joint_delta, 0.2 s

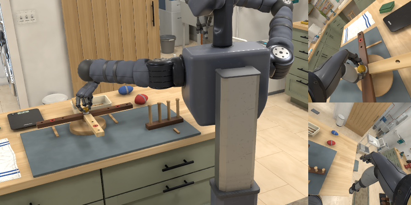R joints 120 27 -80 108 -94 98 -100, 466 -45 1353, 0 0 -100, 100 0 0, 96, tips 15 -12 123, 21 106 124, 4 106 125, -13 107 122, -28 104 102. L joints 84 55 -99 70 66 -103 135, 529 528 1018, 0 0 -100, 51 -86 0, 22, tips 15 -27 124, 24 -64 125, 6 -64 125, -10 -40 61, -21 -40 55. Torso joints 813. Base. Camera -1292 455 1771, 91 -13 -38, -16 -99 -5

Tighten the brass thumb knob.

R497500498504497498504500 L512579476640407612335485t500484496i499507498m500505498r500500498l500500498 T503 B500500500
